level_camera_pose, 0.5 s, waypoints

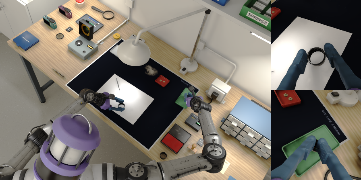R 375 1336 846, -14 64 75, 98 0 18, 3. L -6 1341 773, 82 56 8, 10 0 -99, 34. Camera 2169, 5 84 55, 100 -6 0
R594834461486564575598500518003 L499835443582556508510500401034

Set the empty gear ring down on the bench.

R593835459486564575598500518000 L499836443582556508510500401024
